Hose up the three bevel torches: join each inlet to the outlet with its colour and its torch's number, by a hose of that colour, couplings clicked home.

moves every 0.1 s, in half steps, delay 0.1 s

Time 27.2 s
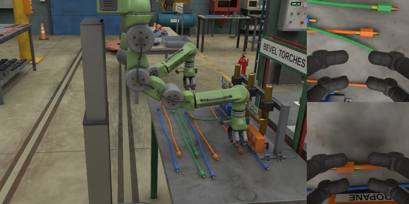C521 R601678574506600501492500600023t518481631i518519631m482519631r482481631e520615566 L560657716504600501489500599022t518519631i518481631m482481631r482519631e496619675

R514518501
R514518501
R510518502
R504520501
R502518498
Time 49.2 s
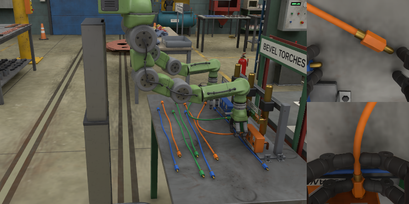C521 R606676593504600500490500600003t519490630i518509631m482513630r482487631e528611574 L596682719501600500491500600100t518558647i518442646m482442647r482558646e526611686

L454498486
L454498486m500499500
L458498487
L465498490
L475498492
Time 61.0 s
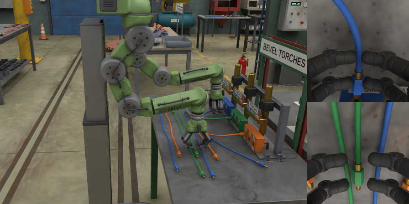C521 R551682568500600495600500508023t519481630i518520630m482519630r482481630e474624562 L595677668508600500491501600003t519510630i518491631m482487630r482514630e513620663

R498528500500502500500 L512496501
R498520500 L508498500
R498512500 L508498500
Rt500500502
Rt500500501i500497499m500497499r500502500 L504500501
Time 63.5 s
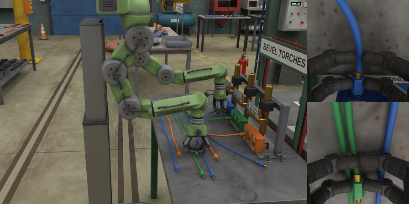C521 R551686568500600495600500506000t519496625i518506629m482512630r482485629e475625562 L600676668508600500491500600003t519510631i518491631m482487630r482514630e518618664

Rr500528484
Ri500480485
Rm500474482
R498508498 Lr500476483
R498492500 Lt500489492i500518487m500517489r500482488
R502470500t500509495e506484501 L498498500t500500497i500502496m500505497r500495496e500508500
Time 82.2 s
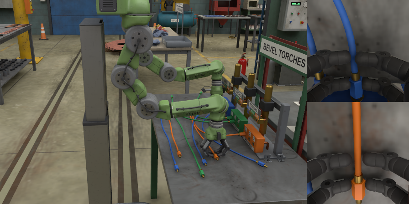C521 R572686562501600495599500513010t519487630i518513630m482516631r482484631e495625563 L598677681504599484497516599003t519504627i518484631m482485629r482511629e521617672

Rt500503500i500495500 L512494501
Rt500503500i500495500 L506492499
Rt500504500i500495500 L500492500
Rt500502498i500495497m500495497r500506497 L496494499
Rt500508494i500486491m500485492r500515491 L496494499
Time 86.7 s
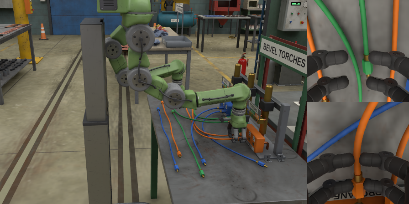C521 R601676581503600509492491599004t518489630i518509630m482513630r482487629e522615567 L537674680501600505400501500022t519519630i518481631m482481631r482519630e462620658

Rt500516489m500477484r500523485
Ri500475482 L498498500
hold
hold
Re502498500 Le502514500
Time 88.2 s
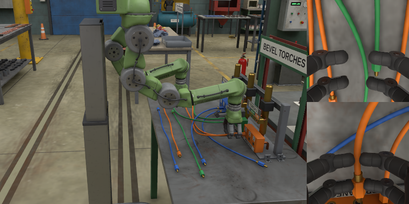C521 R595670580504599509492491599004t518490630i518509630m482513630r482487629e517614566 L542672681501600505400501495022t519519630i518481631m482481631r482519630e468621659

hold
hold
hold
hold
L498500500
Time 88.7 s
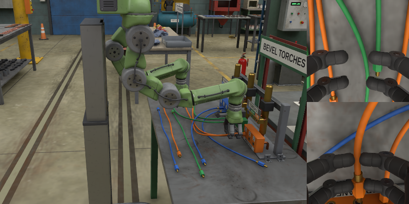C521 R595671580504600509492491599004t518490630i518509630m482513630r482487629e517614566 L542672681501600505400501495022t519519630i518481631m482481631r482519630e468621659

hold
hold
Re502498500 Le502510500
hold
R496496499 L502498500
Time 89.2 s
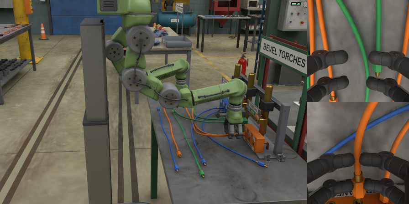C521 R596671580504600509492491599004t518490630i518509631m482513630r482487629e517614566 L542673681501600505400501495022t519519630i518481631m482481631r482519630e468622659

R494484499 L518498502
R488482499 L536498504500498500500
R482496498 L554496504500496500500
R484516498500498500500 L550496505500496500500
R508530500 L500498500500496500500
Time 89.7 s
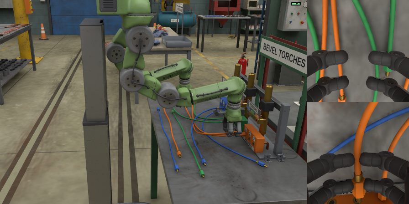C521 R593669580504600509492491599004t518490630i518509631m482513630r482487629e514615566 L551672681500600505400500494022t519519630i518481631m482481631r482519630e478622662

R534530503 L444500496500494498500
R536522502 L418510492
R526514502 L422516493500496500500
R496498499500500500500 L496498499500500500500
hold
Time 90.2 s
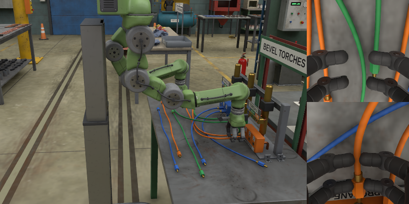C521 R600676581503600509491491599004t518490630i518509631m482513630r482487629e520615567 L538674680500600505401501490022t519519630i518481631m482481631r482519630e466622659

Rr500523485
R502500500
hold
hold
hold
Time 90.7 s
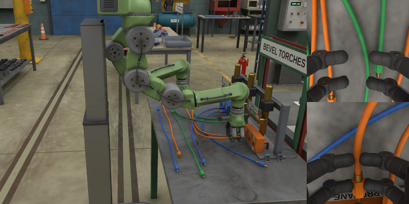C521 R598675581503600509491491599004t518490630i518509631m482514630r482487629e519615567 L543673681500600505400501491022t519519630i518481631m482481631r482519630e468622660

R498498502 L500500502
R501498504 L503500505 B499498500
R505498507 L505500507 B497497500
R506498510 L506498510 B496495500
R506498511 L506498511 B494494500
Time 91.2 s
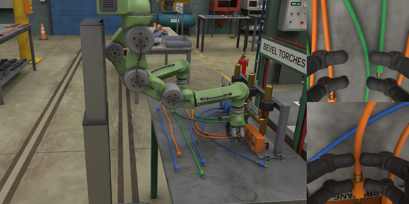C521 R598675581503600509491491599004t518490630i518509631m482514630r482487629e520615566 L543673681501600505400501491022t519519630i518481631m482481631r482519630e469622659

R507498514 L507498514 B493492500
R511498517 L511498517 B492491500
R514496520 L512498519 B492490500
R516498522 L515498524 B491489500
R517498524 L517498526 B490488500
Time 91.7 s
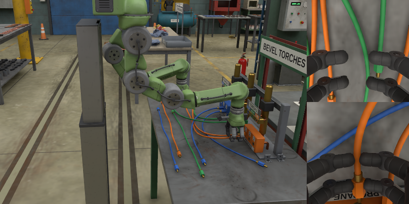C521 R598675581503600509491491599004t518490630i518509631m482513630r482487629e520614564 L543673681501600505400501491022t519519630i518481631m482481631r482519630e470622656

R515498526 L517498526 B489488500
R514498528 L515498526 B489487500
R516496528 L515498526 B489487500
R517498526 L515498526 B489487500
R517498524 L517500524 B489488500
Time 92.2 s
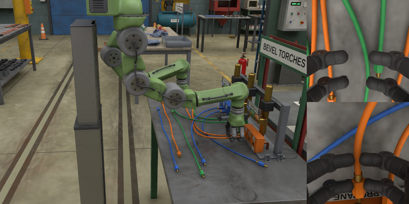C521 R598675581503600509491491599004t518490630i518509630m482513630r482487629e521611559 L543673681501600505400501491022t519519630i518481631m482481631r482519630e472622650

R515498524 L517498524 B490488500
R513498523m500476483 L515500524 B490489500
R513498523 L513498523 B491489500
R512498521 L512498519 B492490500
R509496516 L509498516 B493492500
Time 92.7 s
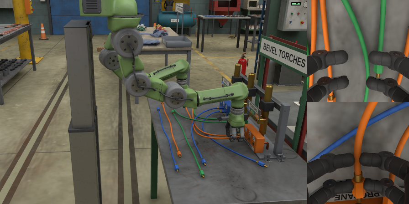C521 R598675581503600509491491599004t518490631i518509630m482513630r482487629e521610556 L543673681500600505400501491022t519519630i518481631m482481631r482519630e473622647

R508498512t500516488 L508498512 B494494500
R506496510 L506498511 B495495500
R503498507 L504498509 B497496500
R501498504
hold
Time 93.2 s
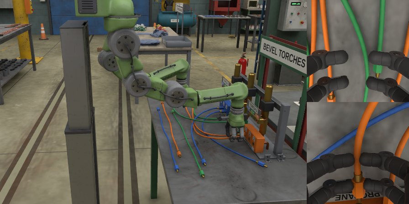C521 R598675580503600509491491599004t518490631i518509630m482513630r482487629e521608555 L543673681501600505400501491022t519519630i518481631m482481631r482519630e473622645

hold
L498500500
hold
hold
hold
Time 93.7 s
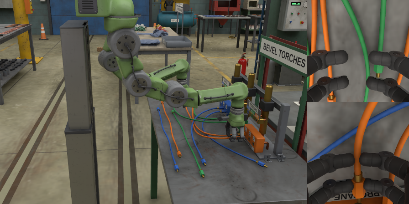C521 R598675581503600509491491599004t518490631i518509630m482513630r482487629e521608555 L543673681501600505400501491022t519519630i518481631m482481631r482519630e473622645

hold
R507504497 L458514503500508502500
R515508497 L425526506500514502500
R519506498 L436522504500512502500
R516500500 L473506502
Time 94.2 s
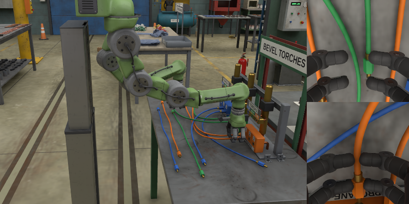C521 R600676581503600509491491599004t518490631i518509630m482513630r482487629e523607555 L536676682500600504400500496022t519519630i518481631m482481631r482519630e468623643

R515498499
R511498498
R508498500
R508498500
R506498499
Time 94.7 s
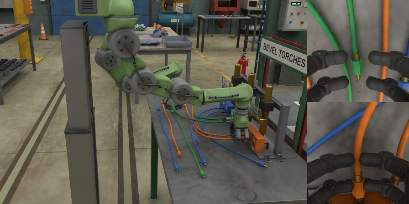C521 R604676581503600509491491599004t518490631i518509630m482513630r482487629e527605556 L533677682500600505400500498022t519519630i518481631m482481631r482519630e465624642

R504496499
hold
hold
R506496499 L501510494500494500500
R512496501 L502520490502488500500
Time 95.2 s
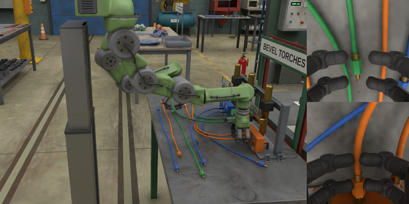C521 R605676581503600509491491599004t518490631i518509630m482513630r482487629e529604556 L533677682500600505400500498022t519519630i518481631m482481631r482519630e465624642

R516496500 L503526488502484500500
R516496500 L504526493500486498500
R516494500 L501526494
R518494500 L500526498500496500500
L500520498
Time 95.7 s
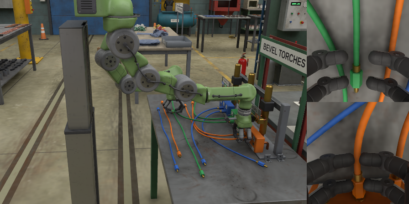C521 R607676581503600509491491599004t518490631i518509630m482513630r482487629e533601557 L533684680499600505401500487022t519519630i518481631m482481631r482519630e465625642

L502516498
R504494499m500476484
R498494498 L498508500m500499501
R497494497
R494494499m500476483
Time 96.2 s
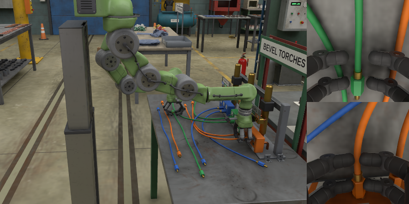C521 R608676581503600509491491599004t518490631i518509630m482513630r482487629e532602557 L534686680500600505401500487021t519519630i518482630m482483629r482519630e465626642

L494506499i500498502m500497503
Lm500496503
Li500497502
Li500497502m500495504
Lt500497500i500501502m500499503r500497500
L495508497t500495500i500504501m500503502r500495500
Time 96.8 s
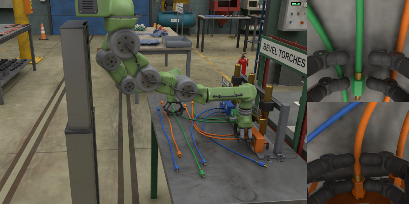C521 R608676581503600509491491599004t518490631i518509630m482513631r482487629e531602556 L534686680500600506401501487021t519519630i518482630m482483629r482519630e465626642

L493512496t500495500
Lt500496500i500505500m500504501r500495500
Lt500497500i500505500r500495500
Lt500497500m500499501r500501500
Lt500497500i500499500r500501500
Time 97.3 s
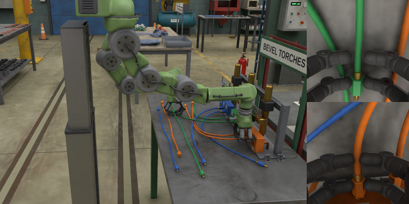C521 R608676581503600509491491599004t518490631i518509630m482513631r482487629e531602556 L534686680501600506401501487012t519513631i518485631m482485630r482514631e465626641

Lt500496500i500499500
hold
Lt500496500m500498502
Lt500497500
Lt500497500
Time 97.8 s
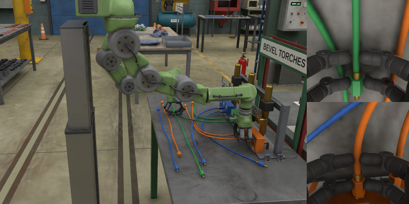C521 R608676581503600509491491599004t518490631i518509630m482513631r482487629e531602556 L534686680501600506401501487007t519508631i518485630m482484629r482515631e465626641

R494496499 Lt500497500i500500501
Lt500497500
Lt500497500
Lt500496500
hold
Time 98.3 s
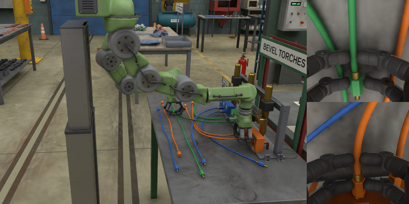C521 R608676581503600509491491599004t518490631i518509630m482513631r482487629e531602556 L534686680501600506401501487005t519505631i518484631m482483629r482515631e464626641

Lt500498497i500506497m500504499r500494497
L493510496t500498497i500507497m500505499r500493497
hold
Li500507498m500505499r500495498
L490508498t500496497i500508497m500506498r500494497
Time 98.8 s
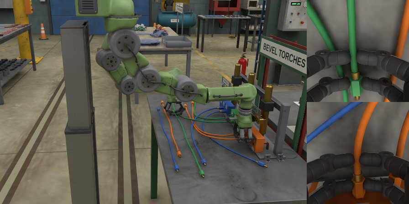C521 R608676581503600509491491599004t518490631i518509630m482513631r482487629e531602556 L534686680500600506401501487004t519505630i518484630m482484629r482512630e465626641

Lm500507498
Lt500495497i500509497m500508498r500493497
Lt500495496i500510496m500509497r500492496
Lt500494496i500511496r500491496
Li500512495m500510496r500491495
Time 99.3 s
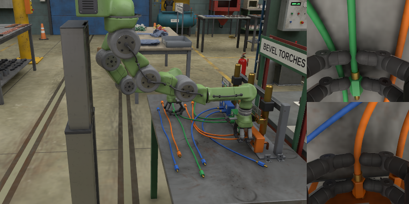C521 R608676581503600509491491599004t518490631i518509630m482513631r482487629e531602556 L534686680500600505401501487004t519505630i518484630m482484629r482512630e465626641

Lt500493495i500512494m500511495r500490494
Li500513494m500512495r500489494
Lt500492495m500513495
L493506496t500492494i500515493m500513494r500488493
R496496499t500511492i500482488m500482488r500517490 L493490496t500491494i500515492m500514494r500487493
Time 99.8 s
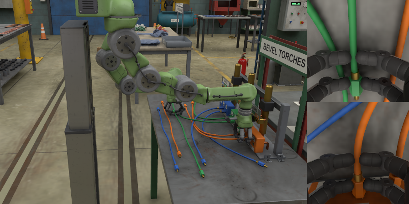C521 R608676581503600509491491599004t518490631i518509630m482513631r482487629e531602556 L534686680500600506401501487004t519504630i518485630m482483629r482511629e465626641

Rt500500497i500497496m500495496r500505497 L499468496i500516492m500515493r500486492
Rt500492500i500509500m500505500r500495501 L525438489t500490493i500517491m500516492
R497494497t501491500i500511500m500506500r500494501 L556422480m500517491r500486491
R498490498t501492500i500511500m500507500r500493501 L586434472t500489492i500518490m500518490r500485490
R497488497t500497501i500505501m500504501r500496501 L606456466i500518489r500484490
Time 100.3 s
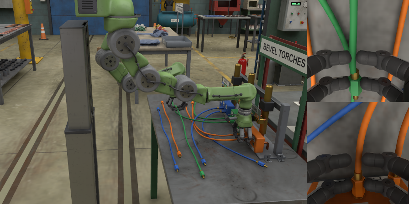C521 R607676581503600509491491599015t518484630i518515630m482516630r482484630e531602556 L539675678499600505401500487003t519505630i518485630m482483630r482511629e469622643

R486474497m500501500r500499500 L613474464498504500500t500488491i500519488m500519489r500483489
R468462495500502500500t500501500 L609482463498510500500i500520488m500520488
R440460493500516500500i500499500 L592488465500528500500t500487490i500520487r500482488
R417470488498532502500 L572490463500544500500i500521487m500521487e566490500
R405484485498544502500 L548494449500554500500t500486489i500522486m500522486r500481487e543498491
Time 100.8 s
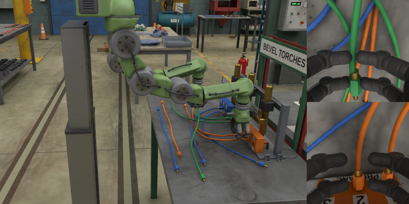C521 R602669580504600509495491599023t519481631i518520631m482519631r482481630e524605555 L566669669498600505400498496003t519504630i518486630m482483630r482511629e492615647

R407492485498550502500 L533496434500556500500r500480486e527500481
R409500486498554502500 L525498424500556502500i500523485m500523485e520500476
R411506484497556503500 L521500423500556502500t500485488i500524484m500524484r500479485
R413512485497556503500 L519500422500556502500
R413510485497556503500e430516484 L519500422500556502500
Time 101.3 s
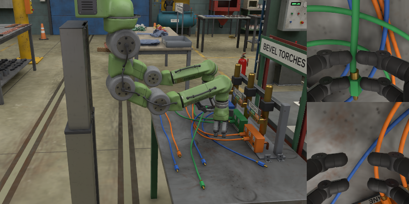C521 R577667576507600504542493590022t519481630i518519631m482519631r482481630e498617550 L576668651499600506412496547003t519504630i518486630m482483630r482511629e501615641

R411512484497556505500 L517500422500554502500
R411510484497554505500 L517500422502554502500
R412512482497554503500 L521502425502554500500
R412512482497556503500 L527504426502556500500
R414516483497556503500 L534510432502556500500
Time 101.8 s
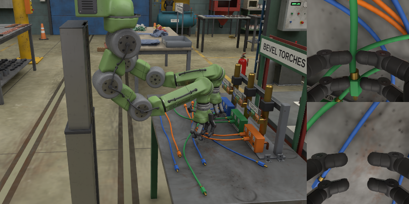C521 R558669572506600499576496564022t519481630i518519631m482519631r482481630e483620545 L581669633500600508441494580003t519504630i518486630m482483630r482511629e505614635

R416516483497554503500 L541516437502554500500
R420520484499552506500 L546520451500550500500
R429522486499548506500 L547522465500544500500
R443524489499538504500 L541520480500530500500
R457520492500530502500 L533518489500518498500
